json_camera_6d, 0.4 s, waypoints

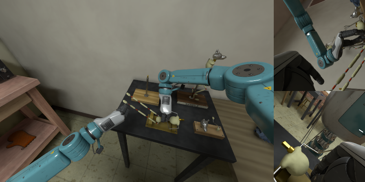R 149 149 550, 4 79 61, -24 60 -76, 0, tips 15 45 124, 21 53 126, 4 52 125. L -58 74 468, 26 -41 88, -81 40 42, 9, tips 15 -30 124, 15 -64 125, 6 -44 74. Base. Head -6 40. Camera 1379, 0 -77 -64
{"right": {"position": [0.149, 0.149, 0.550], "rotation": [0.971, 0.113, -0.211, -0.236, 0.600, -0.764], "gripper": 0.000, "thumb": [0.015, 0.045, 0.124], "index": [0.021, 0.053, 0.126], "middle": [0.004, 0.052, 0.125]}, "left": {"position": [-0.058, 0.074, 0.468], "rotation": [0.521, 0.822, 0.230, -0.814, 0.397, 0.424], "gripper": 0.009, "thumb": [0.015, -0.030, 0.124], "index": [0.015, -0.064, 0.125], "middle": [0.006, -0.044, 0.074]}, "base": [0.000, 0.000, 0.000], "head": [-0.105, 0.697]}

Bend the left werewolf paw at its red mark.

{"right": {"position": [0.149, 0.154, 0.553], "rotation": [0.971, 0.111, -0.211, -0.235, 0.597, -0.767], "gripper": 0.000, "thumb": [0.016, 0.050, 0.122], "index": [0.021, 0.048, 0.124], "middle": [0.004, 0.051, 0.125]}, "left": {"position": [-0.058, 0.072, 0.471], "rotation": [0.519, 0.823, 0.230, -0.815, 0.396, 0.422], "gripper": 0.009, "thumb": [0.015, -0.030, 0.124], "index": [0.015, -0.064, 0.125], "middle": [0.006, -0.044, 0.075]}, "base": [0.000, 0.000, 0.000], "head": [-0.102, 0.696]}
